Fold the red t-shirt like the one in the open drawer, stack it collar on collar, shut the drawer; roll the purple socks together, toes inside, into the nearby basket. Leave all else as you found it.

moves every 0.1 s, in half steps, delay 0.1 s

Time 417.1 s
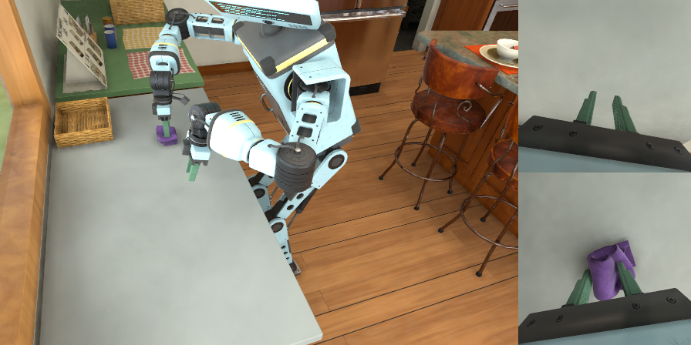C541 R422730571502599489515489402041e427650649 L459702478475596492531500405030e531652433

R502498499513500502497
R501498497514500504500
R499498498514500504497
R499496498513500502500
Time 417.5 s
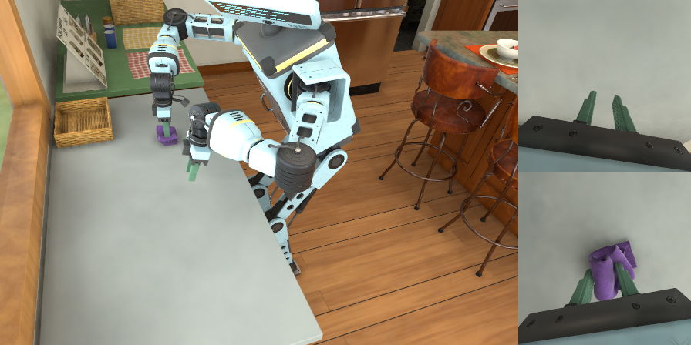C541 R422730570500600499516499401036e426649643 L459702478475596492531500405030e531652433

R499498498515500501497e497486465
R499498498515500501500
R501498497513500502497
R499498498514500504500
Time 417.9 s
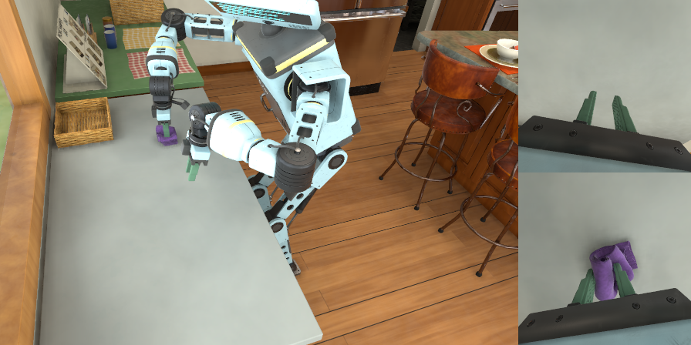C541 R422729570499599510515510402030e426647636 L459702478475597492531500405030e531652433

R499498498514498504497
R501498496513498502500
R501500496513500500497
R501500496511500501500
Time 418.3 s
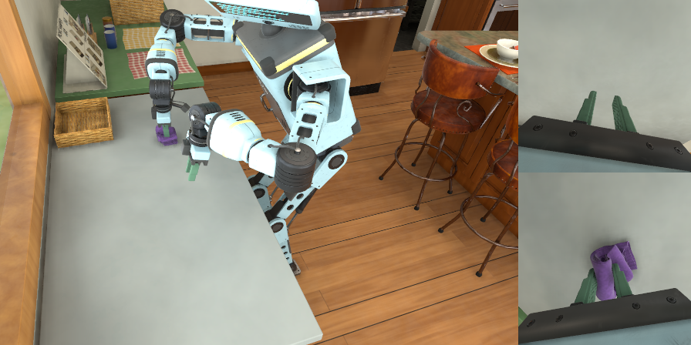C541 R422729569497598520516520403024e426646629 L459702478475596492531500405030e531652433

R501500496507500502497
R501500496505500502500
R501502496504500501497
R501502496
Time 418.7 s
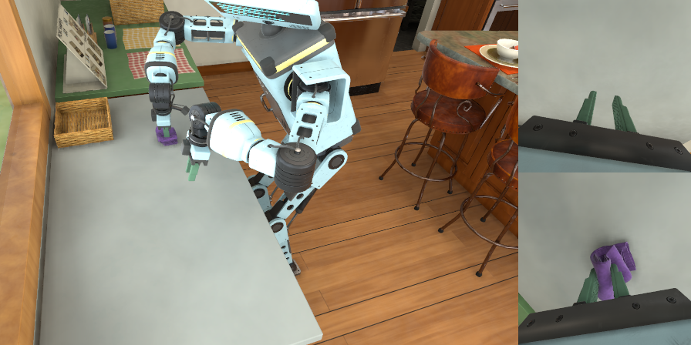C541 R423729568496597525516526405019e426646626 L459702478475596492531500405030e531652433

hold
hold
hold
hold
hold
hold
hold
hold
hold
hold
hold
R500500500500500500497
R500500500500500500509
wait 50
R500498500
R500496500498500501500
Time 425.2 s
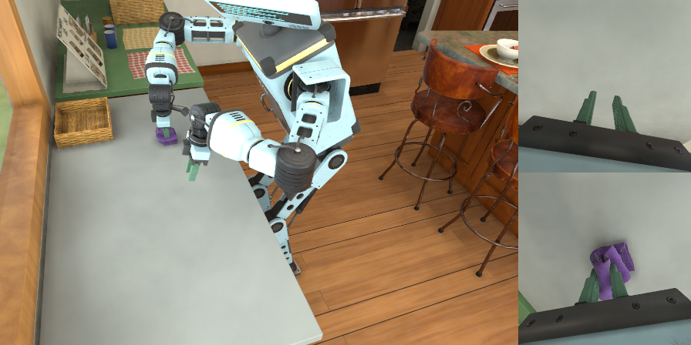C541 R423729568496596526516526405019e426646625 L459702478475596492531500405030e531652433

R500490500494500502500
R501486502492502501500
R499482503491502499500
R499480503489502498509
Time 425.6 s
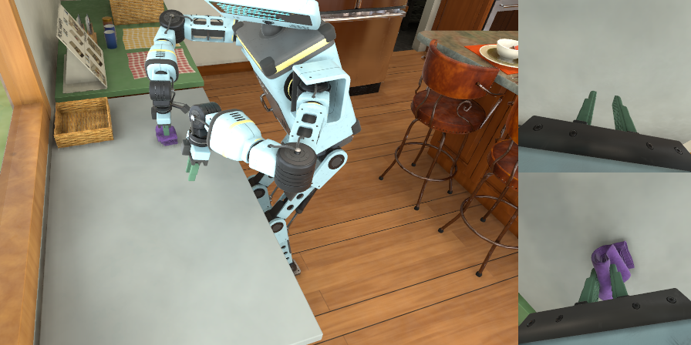C541 R423726568496598521515521403019e426644629 L459702478475596492531500405030e531652433

R497476503484504497500
R497474503484504497500
R498474505484504497500
R498474505484504497500
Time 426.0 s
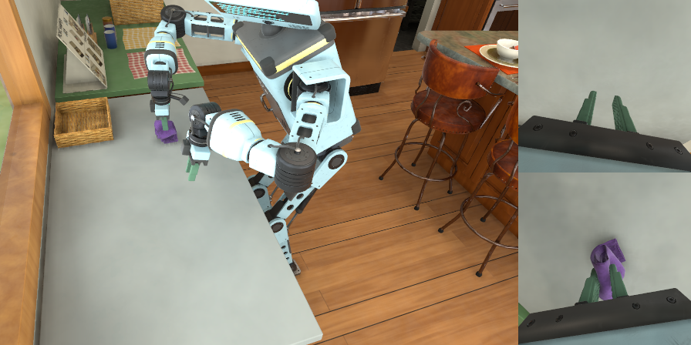C541 R422720569499600509513510401018e426643638 L459702478475596492531500405030e531652433

R496474506483506499500
R496474506483508499500
R494474506484510497509
R492474509484510497500
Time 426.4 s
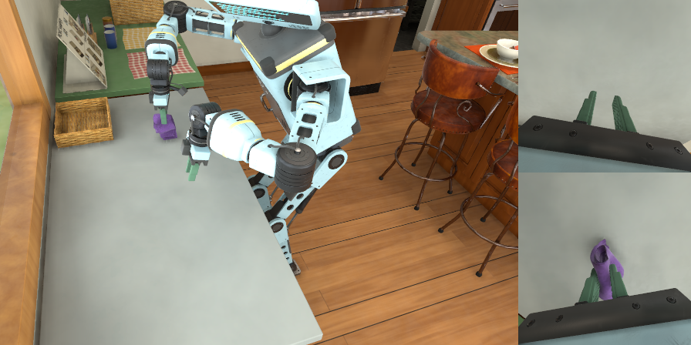C541 R421714570500600497507497400018e427641647 L459702478475596492531500405030e531652433

R492474509483510499500
R492476509485510501500
R490476508487510500500
R488478508487512500500e510488530
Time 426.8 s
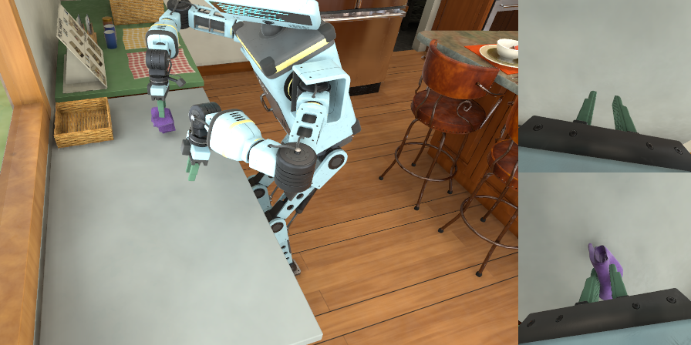C541 R419709572500599485499485401018e430641656 L459702478475596492531500405030e531652433

R489478510487512500500e512492534
R489478510490512501500e510500530
R487480511490512501500e510496524
R484482510492512501500e510494522
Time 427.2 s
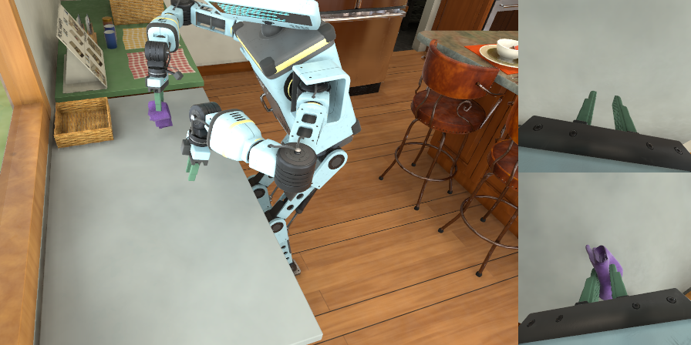C541 R416704574497597477490477403018e432639663 L459702478475596492531500405030e531652433

R482482510492512501500
R482484510492512501500
R482486510494510502500
R486488509496510501500
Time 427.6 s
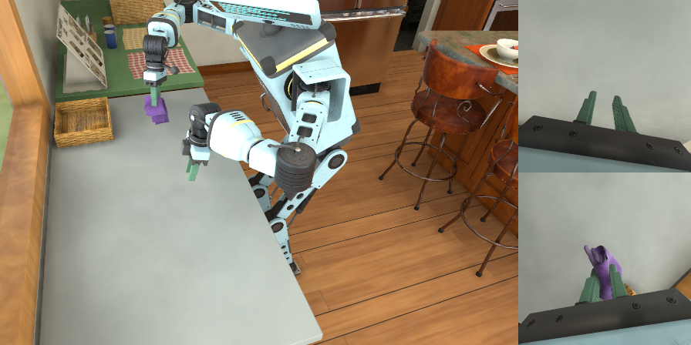C541 R412700577494596472482471406018e434639667 L459702478475596492531500405030e531652433

R487492506496508501500
R491494505496506501500
R495496504
R498498501500502500500
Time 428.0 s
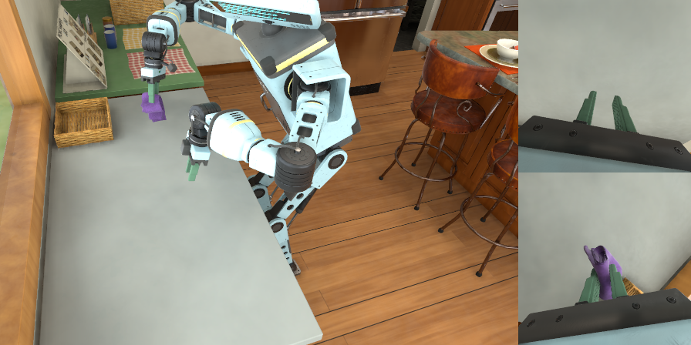C541 R410699578492595470478469408018e435639669 L459702478475596492531500405030e531652433

hold
hold
hold
hold
hold
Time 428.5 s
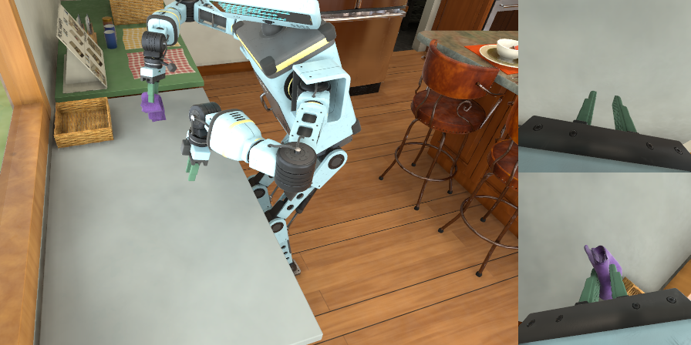C541 R410699578492595470477469408018e435639669 L459702478475596492531500405030e531652433

hold
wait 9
R494498500
R487496498
R482494496501502502500
